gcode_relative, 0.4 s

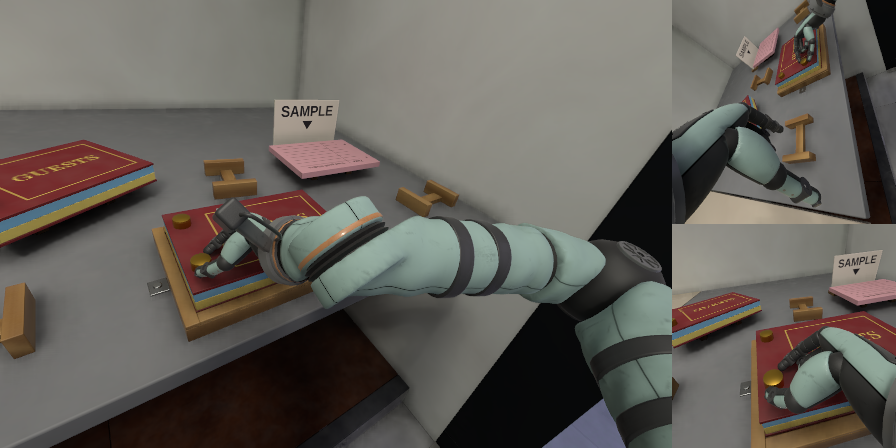R 589 -19 69, 22 73 -64, 96 -29 0, 14, tips 11 22 103, 12 60 106, 6 37 53. L 449 271 173, 0 0 -100, -77 64 0, 53, tips 13 6 105, 13 -85 105, 5 -36 63. Base. Head -22 12. Camera 292 -35 319, 75 -36 -55, -34 -93 14

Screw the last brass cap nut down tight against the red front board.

T1 G91 G1 X-0.6 Y0.1 Z0.1 A0.0 B0.0 C-2.0 S33.5
T1 M100 (thumb) 2.0 -6.9 0.0
T1 M100 (index) 0.0 1.7 -0.2
T1 M100 (middle) 0.0 0.2 5.5
T2 G91 G1 X0.3 Y0.6 Z-0.3 A0.0 B0.0 C0.0 S53.6
